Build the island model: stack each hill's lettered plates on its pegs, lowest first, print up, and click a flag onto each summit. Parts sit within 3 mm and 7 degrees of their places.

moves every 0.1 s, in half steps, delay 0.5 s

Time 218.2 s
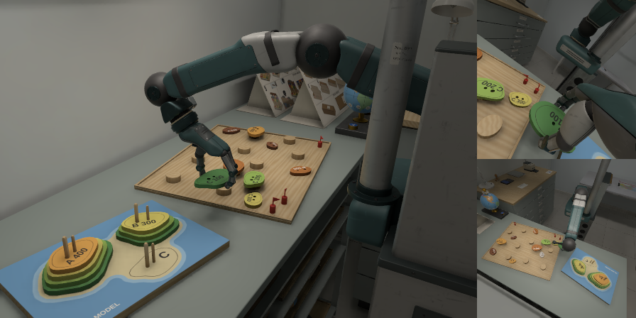C524 R489608469508599512586499449061t515509624i521584625m504584625e538530445

B466499512
Rt502524497 B480500506
hold
hold
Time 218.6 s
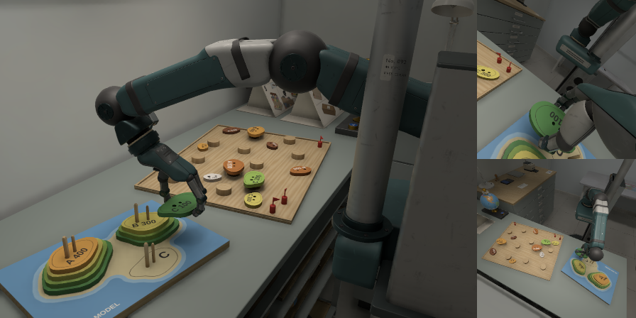C524 R473608437508599513589499454061t515509624i521584625m504584625e524530417

hold
hold
hold
hold
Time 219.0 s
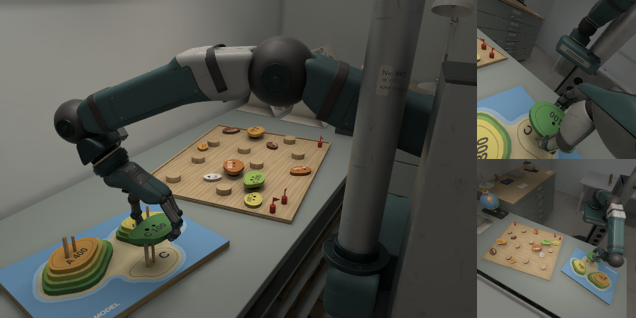C524 R465608418507599514591499458061t515509624i521584625m504584625e516530400

hold
hold
hold
hold
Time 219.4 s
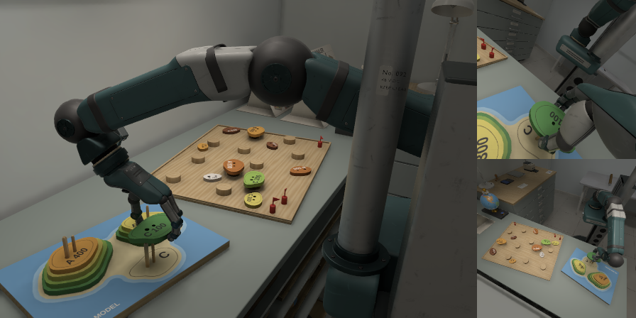C524 R465608419507599513591499458061t515509624i521584625m504584625e517530400

R496512501
R493522504
R495526503
R499520502
R500518500
R500514500
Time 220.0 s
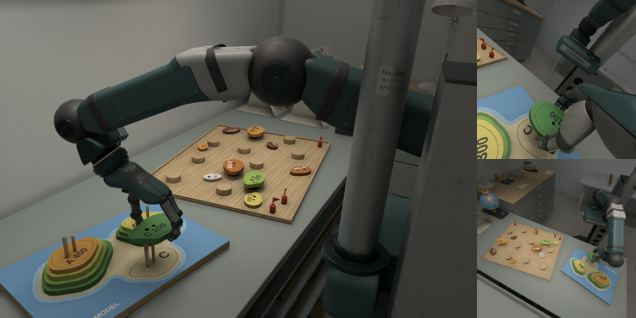C524 R465608419507599513591499458061t515509624i521584625m504584625e517530400

R500510500
hold
hold
hold
